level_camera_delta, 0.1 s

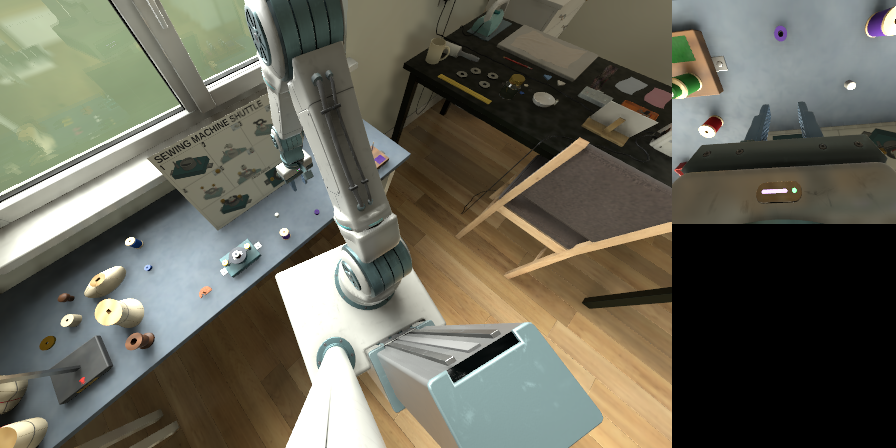R -133 673 477, 0 100 1, -74 0 -67, 38. Base. Camera 763, 0 90 43, 100 0 0

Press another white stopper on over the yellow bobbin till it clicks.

R462510466500500500500 B500500500
